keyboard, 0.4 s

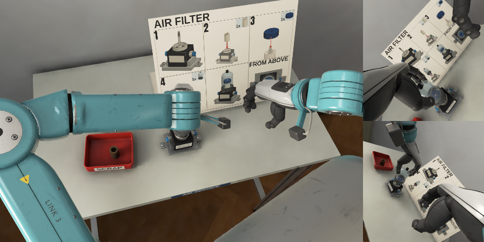R 214 602 371, 0 100 0, -61 0 79, 44, tips 15 17 124, 24 76 125, 6 76 125. L 34 650 393, 1 100 0, 4 0 -100, 39, tips 16 -20 124, 24 -74 125, 6 -74 125. Base. Camera 799, 4 86 50, 100 -5 0

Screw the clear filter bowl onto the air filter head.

L> f20 x14
